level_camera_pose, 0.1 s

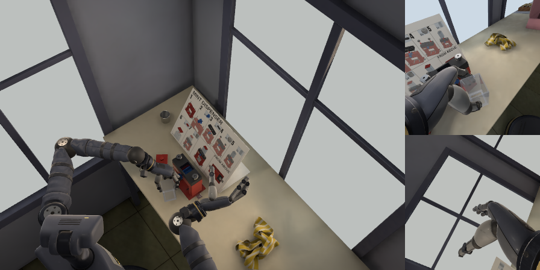R 85 1132 568, 31 -23 92, 95 0 -32, 96, tips 15 -12 123, 21 106 124, 4 106 125, -13 107 122, -28 104 102. L -153 1552 716, 9 91 -41, -97 -1 -24, 50, tips 15 -15 124, 23 -79 125, 6 -79 125, -10 -40 60, -21 -40 55. Base. Camera 1686, 0 84 54, 100 0 0
R521783392531477592595500468096t500500500i500500500m500500500r500500500l500500500 L462888429509591459403499476050t500500500i500500500m500500500r500500500l500500500 B500500500

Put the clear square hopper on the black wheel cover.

L462875429510591461404497471035t503465490i499520496m500518495r500499497l500499499
